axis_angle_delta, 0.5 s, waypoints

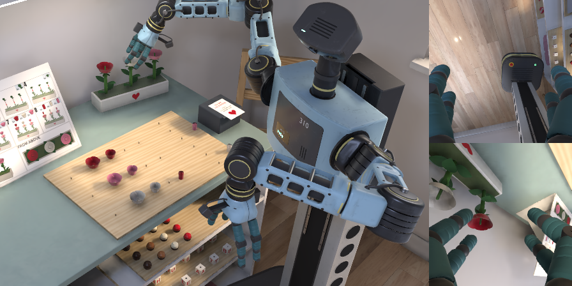R 291 -702 1037, 45 -22 -86, 43 90 0, 62, tips 18 -39 131, 19 39 131, -19 39 131, -19 -39 131. L 447 233 1110, 0 0 -100, 0 -100 0, 112, tips 19 66 131, 19 -66 131, -19 -66 131, -19 66 131. Base. Camera 960 917 2012, -43 -67 -61, -87 49 8

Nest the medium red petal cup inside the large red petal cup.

right position: 15.2 15.3 -1.9; rotation: 0.01 -0.01 1.00 20.9; gripper: 6.2; thumb: 0.0 0.0 0.0; index: 0.0 0.1 0.0; middle: 0.0 0.0 0.0; ring: 0.0 -0.1 0.0
left position: 0.0 0.0 0.0; rotation: -0.91 -0.41 0.02 0.1
base: 0.0 0.0 0.0
